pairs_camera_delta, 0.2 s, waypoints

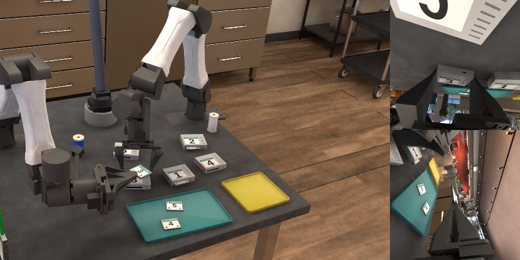R -145 103 1245, 95 -6 29, 10 -86 -50, 2. L -156 115 1433, -3 100 1, 98 3 18, 69. Camera 857, 11 -85 -51

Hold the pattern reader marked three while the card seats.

R: position x=+0 y=+0 z=+0 rotation rx=+0.0 ry=-0.1 rz=+0.1 grip=-2 | L: position x=-1 y=+0 z=+0 rotation rx=-0.2 ry=+0.0 rz=+0.0 grip=-5
